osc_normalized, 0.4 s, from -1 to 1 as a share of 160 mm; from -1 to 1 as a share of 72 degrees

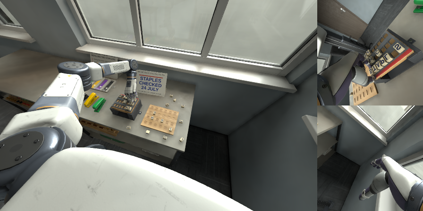R 346 -471 304, 0 0 -100, 100 0 0, 96, tips 15 -12 123, 21 106 124, 4 106 125, -13 107 122, -28 104 102. L 507 372 105, 1 -27 -96, 100 5 0, 15, tips 15 -26 125, 15 -68 125, 7 -45 67, -10 -41 59, -22 -41 54. Base. Head 22 53. Camera 119 28 675, 56 23 -80, 38 -93 0

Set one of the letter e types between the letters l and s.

[0.000, 0.000, 0.000, 0.000, 0.000, 0.000, -1.00, 0.000, 0.000, 0.000, 0.000, 0.000, 0.000, 0.000, 0.000, 0.000, 0.000, 0.000, 0.000, 0.000, 0.000, 0.000, 0.001, -0.151, 0.141, 0.013, 0.006, 0.069, 0.64, -0.001, 0.011, 0.000, 0.000, 0.000, 0.000, 0.000, 0.006, 0.032, 0.000, 0.013, 0.020, -0.004, -0.002, 0.011, 0.000, 0.000, 0.000, 0.000, 0.000]
